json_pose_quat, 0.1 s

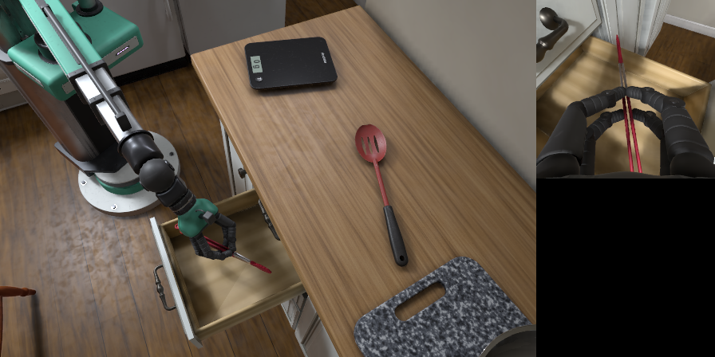R 873 -173 733, 70 3 -71, 5 -100 0, 0, tips 19 -6 141, 18 8 141, -18 14 142, -18 -7 140. Camera 1153 -373 1601, -32 41 -85, 79 62 0
{"arm": {"position": [0.873, -0.173, 0.733], "rotation": [0.008, -0.924, -0.022, -0.381], "gripper": 0.000, "thumb": [0.019, -0.006, 0.141], "index": [0.018, 0.008, 0.141], "middle": [-0.018, 0.014, 0.142], "ring": [-0.018, -0.007, 0.140]}}

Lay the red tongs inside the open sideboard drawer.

{"arm": {"position": [0.873, -0.173, 0.708], "rotation": [0.009, -0.922, -0.022, -0.387], "thumb": [0.019, 0.012, 0.129], "index": [0.018, -0.021, 0.121], "middle": [-0.018, -0.013, 0.126], "ring": [-0.018, 0.020, 0.122]}}
